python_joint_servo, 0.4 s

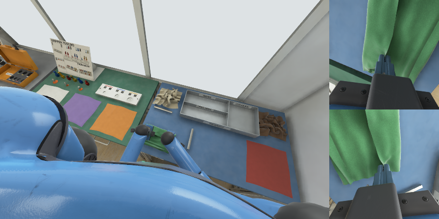R joints -52 0 90 -15 -79 -35, 366 62 39, 32 -1 -95, 95 -3 32, 2. L joints -2 -22 110 0 -69 -90, 366 206 39, 32 -1 -95, -95 2 -32, 2. Torso joints 806. Base. Camera 95 20 896, 49 15 -86, 29 -96 0
right.servo_j([-0.915, -0.006, 1.579, -0.266, -1.384, -0.602])
right.gripper.move(0.002)
left.servo_j([-0.030, -0.386, 1.918, 0.004, -1.204, -1.565])
left.gripper.move(0.002)
torso.move(0.806)
base.move(0.000, 0.000, 0.000)

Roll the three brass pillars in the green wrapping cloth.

right.servo_j([-0.943, -0.023, 1.578, -0.295, -1.361, -0.566])
right.gripper.move(0.000)
left.servo_j([-0.036, -0.416, 1.917, -0.003, -1.144, -1.559])
left.gripper.move(0.000)
